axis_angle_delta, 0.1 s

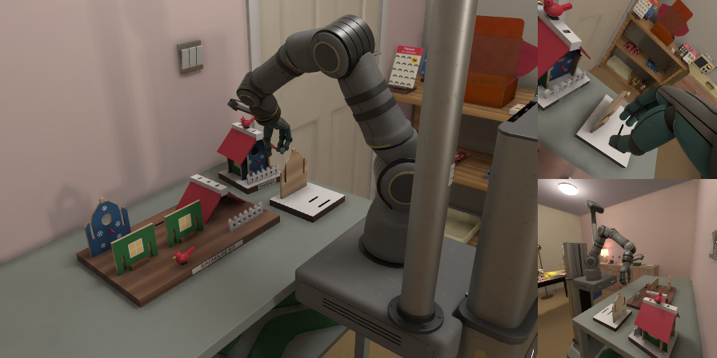R 474 -108 182, 12 5 -99, -7 -100 -6, 24, tips 13 21 105, 17 58 105, 3 58 105. Base. Camera -310 777 688, 60 -66 -45, -75 -66 -3

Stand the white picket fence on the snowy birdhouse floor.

position: -0.2 1.8 -1.0; rotation: 0.01 0.09 1.00 13.6; gripper: 2.4; thumb: 0.0 0.0 0.0; index: 0.0 0.0 0.0; middle: 0.0 0.0 0.0
base: 0.0 0.0 0.0
